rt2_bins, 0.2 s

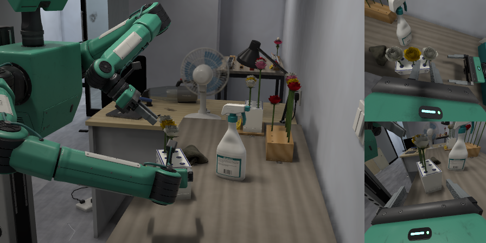R 602 -226 138, -24 94 -25, 97 25 2, 110. L 520 -110 256, 73 19 -66, 25 -97 -1, 26. Base. Camera 931 -1322 630, -24 93 -29, 97 26 1

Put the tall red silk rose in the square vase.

0 128 128 128 128 128 128 0 136 149 146 128 128 124 194 128 128 128
